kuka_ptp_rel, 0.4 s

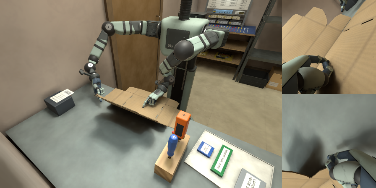R joints 102 46 19 72 -33 -40 74, 572 -251 892, 18 98 1, 28 -4 -96, 0, tips 28 66 80, 24 89 104, 5 34 54, -8 31 50. L joints 93 -14 42 113 76 66 41, 421 -12 790, 32 -9 -94, -92 21 -33, 0, tips 28 -66 80, 24 -92 102, 5 -33 54, -9 -32 50. Torso joints 721. Base. Camera 998 313 1391, -66 -45 -61, -55 83 -2

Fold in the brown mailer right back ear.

R: PTP_REL {A1 -7.16, A2 -2.57, A3 6.88, A4 -6.06, A5 -2.08, A6 -14.95, A7 5.09}
L: PTP_REL {A1 -0.03, A2 -0.05, A3 0.04, A4 -0.03, A5 0.15, A6 -0.03, A7 0.09}
